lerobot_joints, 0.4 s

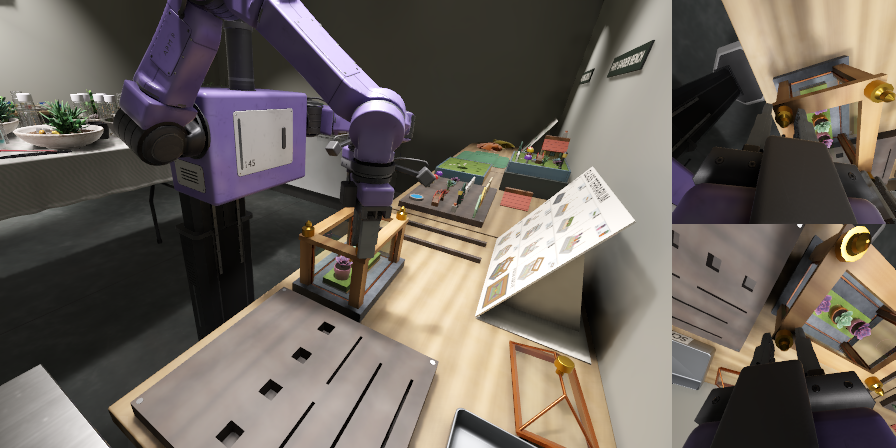R joints 156 -13 9 102 26 -61 161, 491 -134 131, 0 0 -100, -68 73 0, 32. L joints 88 35 103 122 -41 -126 -165, 367 64 130, 0 0 -100, 89 -45 0, 33. Torso joints 746. Base. Camera 689 -560 392, -47 77 -43, 84 54 7
{"right_j1.pos": 155.7, "right_j2.pos": -12.6, "right_j3.pos": 9.3, "right_j4.pos": 101.9, "right_j5.pos": 25.9, "right_j6.pos": -61.3, "right_j7.pos": 161.4, "right_grip.pos": 34, "left_j1.pos": 87.6, "left_j2.pos": 35.1, "left_j3.pos": 103.2, "left_j4.pos": 122.4, "left_j5.pos": -40.6, "left_j6.pos": -126.1, "left_j7.pos": -164.6, "left_grip.pos": 35, "t1.pos": 746.2, "forward.pos": 0.0, "left.pos": 0.0, "turn_left.pos": 0.0}

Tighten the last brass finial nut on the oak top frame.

{"right_j1.pos": 152.9, "right_j2.pos": -1.5, "right_j3.pos": 16.9, "right_j4.pos": 102.1, "right_j5.pos": 8.2, "right_j6.pos": -60.6, "right_j7.pos": 124.6, "right_grip.pos": 36, "left_j1.pos": 97.3, "left_j2.pos": 36.4, "left_j3.pos": 93.9, "left_j4.pos": 122.5, "left_j5.pos": -42.5, "left_j6.pos": -114.9, "left_j7.pos": -123.0, "left_grip.pos": 37, "t1.pos": 747.2, "forward.pos": 0.0, "left.pos": 0.0, "turn_left.pos": 0.0}
